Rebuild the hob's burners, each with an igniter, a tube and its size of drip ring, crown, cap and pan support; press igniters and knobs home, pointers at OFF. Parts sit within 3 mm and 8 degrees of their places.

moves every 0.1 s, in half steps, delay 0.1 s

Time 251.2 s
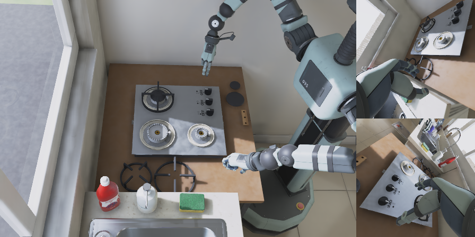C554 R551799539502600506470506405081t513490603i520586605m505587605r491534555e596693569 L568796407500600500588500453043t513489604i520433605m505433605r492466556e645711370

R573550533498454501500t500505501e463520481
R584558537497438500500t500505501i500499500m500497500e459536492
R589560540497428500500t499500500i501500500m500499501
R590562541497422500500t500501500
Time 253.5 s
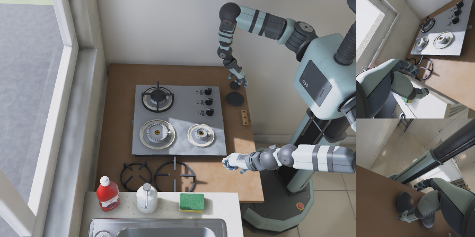C554 R595846559500600500588500452072t513497604i520581606m505582605r491534556e565732550 L568796407500600500588500453043t513489604i520433605m505433605r492466556e645711370

hold
R497504500
R494512500
R494518500
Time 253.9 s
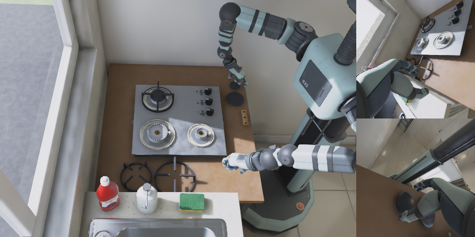C554 R594846559500600500588500452072t513497604i520581606m505582605r491534556e565733550 L568796407500600500588500453043t513489604i520433605m505433605r492466556e645711370

R497520500501500502500
R500518500
R503514500
R503508500
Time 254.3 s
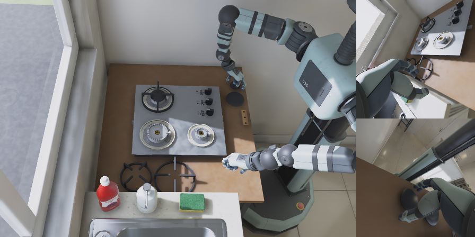C554 R593851559500600500588500452072t513497604i520581606m505582605r491534556e565737550 L568796407500600500588500453043t513489604i520433605m505433605r492466556e645711370

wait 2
Rt500502500m500498500
Rt500505500i500497499m500495500
Rt500505500
Rt500505500i500497500m500495500
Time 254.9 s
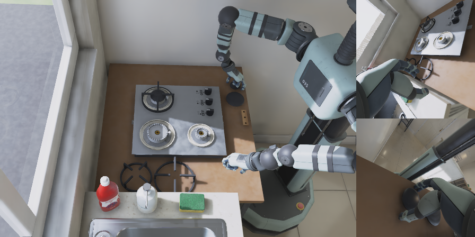C554 R593852559500600500588500452069t513499604i520580606m505581605r491534556e565738551 L568796407500600500588500453043t513489604i520433605m505433605r492466556e645711370

Rt500505500i500495500m500495500
Rt500505500i500494500m500495500
Rt500505500m500495500
Rt500505500i500495500m500495500
